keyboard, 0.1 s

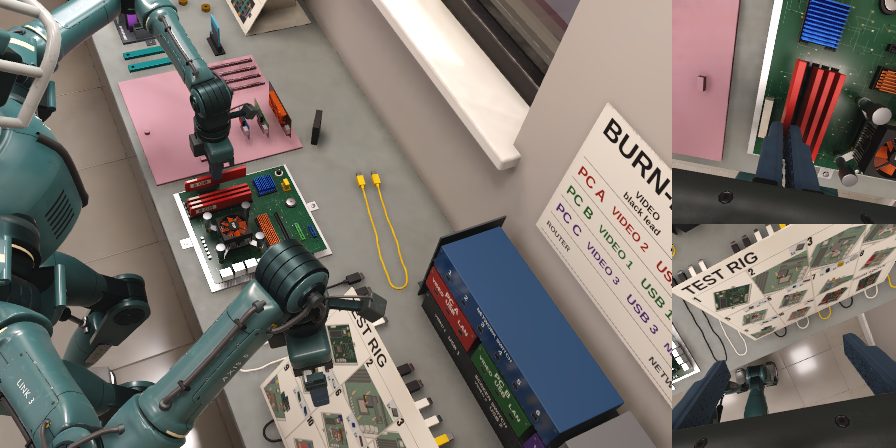R 54 808 382, 17 98 3, 22 0 -98, 110. L -136 1087 919, 0 100 0, 42 0 -91, 5. Base. Camera 1170, 9 80 59, 99 -11 0

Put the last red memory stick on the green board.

L> f5 s3 x5
